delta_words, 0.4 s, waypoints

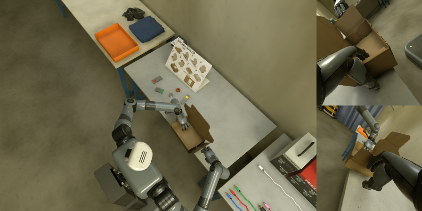R 294 1530 395, -10 94 32, -32 -34 88, 42, tips 17 17 124, 26 76 124, 6 75 125, -15 76 121. L 136 1620 675, 2 100 -1, -59 2 81, 82, tips 17 2 124, 28 -96 125, 6 -96 124, -17 -97 121. Base. Camera 2438, -3 88 47, 100 3 0

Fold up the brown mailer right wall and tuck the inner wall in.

R left 27 up 6 away 37 tipaway 3 cw 1 tipleft 1 open 1t500500500i500500500m500501500r500500500 L down 2 tipaway 0 open 1t500500499i500501500m500499501r500500500 B500500500
